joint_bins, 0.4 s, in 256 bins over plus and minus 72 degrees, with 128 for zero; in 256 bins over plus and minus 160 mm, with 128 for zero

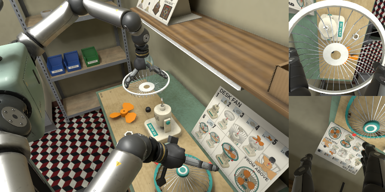R joints 29 77 -34 130 -52 -48 -7, 564 -371 252, 76 -11 -64, -28 83 -48, 126, tips 0 -75 145, 23 74 147, 0 74 147, -23 74 147. L joints 117 15 -116 86 -74 27 159, 575 81 305, 0 0 -100, -100 -1 0, 126, tips 0 97 129, 23 -101 131, 0 -101 129, -23 -101 131. Torso joints 802. Base. Camera 310 -695 850, 24 75 -61, 92 -37 -10

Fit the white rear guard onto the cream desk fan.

128 128 128 128 128 128 128 255 128 128 128 128 128 128 128 128 128 128 128 128 122 100 123 90 127 139 120 255 128 130 126 128 129 129 128 128 128 128 128 128 128 128 128 128
